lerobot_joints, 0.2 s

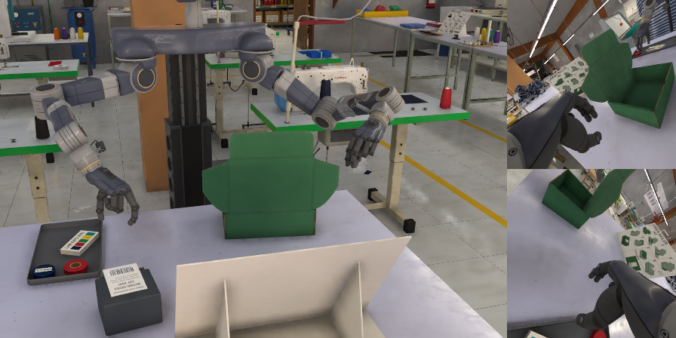R joints 67 82 -94 71 112 -57 -65, 553 -364 92, 13 -8 -99, 55 83 0, 71, tips 15 4 124, 24 90 126, 7 90 125, -10 41 66, -21 39 60. L joints 49 64 -41 55 92 -85 -57, 600 313 174, 11 -35 -93, -61 72 -34, 25, tips 15 -26 125, 24 -67 125, 7 -67 125, -10 -40 66, -22 -39 60. Torso joints 647. Base. Camera 1885 -482 732, -87 33 -36, 35 94 0
{"right_j1.pos": 67.2, "right_j2.pos": 82.3, "right_j3.pos": -93.7, "right_j4.pos": 71.1, "right_j5.pos": 112.5, "right_j6.pos": -56.7, "right_j7.pos": -64.9, "right_grip.pos": 74, "right_thumb_x.pos": 14.8, "right_thumb_y.pos": 3.6, "right_thumb_z.pos": 124.4, "right_index_x.pos": 24.0, "right_index_y.pos": 90.0, "right_index_z.pos": 125.6, "right_middle_x.pos": 6.7, "right_middle_y.pos": 90.1, "right_middle_z.pos": 125.4, "right_ring_x.pos": -9.7, "right_ring_y.pos": 40.6, "right_ring_z.pos": 65.7, "right_little_x.pos": -21.3, "right_little_y.pos": 38.6, "right_little_z.pos": 60.0, "left_j1.pos": 48.9, "left_j2.pos": 63.7, "left_j3.pos": -40.8, "left_j4.pos": 55.0, "left_j5.pos": 91.5, "left_j6.pos": -85.1, "left_j7.pos": -56.7, "left_grip.pos": 26, "left_thumb_x.pos": 14.7, "left_thumb_y.pos": -26.4, "left_thumb_z.pos": 124.5, "left_index_x.pos": 23.6, "left_index_y.pos": -66.7, "left_index_z.pos": 125.3, "left_middle_x.pos": 6.7, "left_middle_y.pos": -66.7, "left_middle_z.pos": 124.9, "left_ring_x.pos": -10.0, "left_ring_y.pos": -40.0, "left_ring_z.pos": 65.9, "left_little_x.pos": -21.5, "left_little_y.pos": -39.1, "left_little_z.pos": 59.5, "t1.pos": 647.2, "forward.pos": 0.0, "left.pos": 0.0, "turn_left.pos": 0.0}

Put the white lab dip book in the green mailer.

{"right_j1.pos": 73.8, "right_j2.pos": 79.6, "right_j3.pos": -92.9, "right_j4.pos": 68.0, "right_j5.pos": 114.5, "right_j6.pos": -61.0, "right_j7.pos": -76.1, "right_grip.pos": 74, "right_thumb_x.pos": 14.8, "right_thumb_y.pos": 3.5, "right_thumb_z.pos": 124.4, "right_index_x.pos": 24.0, "right_index_y.pos": 90.2, "right_index_z.pos": 125.6, "right_middle_x.pos": 6.6, "right_middle_y.pos": 90.3, "right_middle_z.pos": 125.4, "right_ring_x.pos": -9.8, "right_ring_y.pos": 40.6, "right_ring_z.pos": 65.7, "right_little_x.pos": -21.1, "right_little_y.pos": 38.6, "right_little_z.pos": 60.0, "left_j1.pos": 48.9, "left_j2.pos": 63.7, "left_j3.pos": -40.9, "left_j4.pos": 55.0, "left_j5.pos": 91.5, "left_j6.pos": -85.1, "left_j7.pos": -56.8, "left_grip.pos": 26, "left_thumb_x.pos": 14.7, "left_thumb_y.pos": -26.4, "left_thumb_z.pos": 124.5, "left_index_x.pos": 22.9, "left_index_y.pos": -66.0, "left_index_z.pos": 125.3, "left_middle_x.pos": 6.7, "left_middle_y.pos": -66.8, "left_middle_z.pos": 124.9, "left_ring_x.pos": -9.7, "left_ring_y.pos": -39.6, "left_ring_z.pos": 65.3, "left_little_x.pos": -21.2, "left_little_y.pos": -38.4, "left_little_z.pos": 58.9, "t1.pos": 648.8, "forward.pos": 0.1, "left.pos": 0.1, "turn_left.pos": 0.0}
